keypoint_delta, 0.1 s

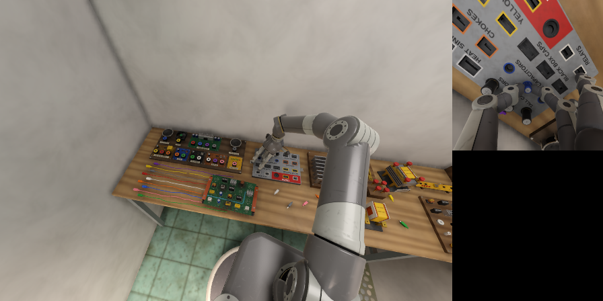R 263 887 606, -5 100 -3, -83 -5 -56, 10, tips 0 -17 175, 30 100 175, 0 16 178, -30 100 175. Base. Head 26 53. Camera 929, 0 80 59, 100 0 0

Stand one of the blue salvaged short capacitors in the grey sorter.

R500500500504499503496499498t500497500i500500500m500503500r500500500 B500500500 E499500
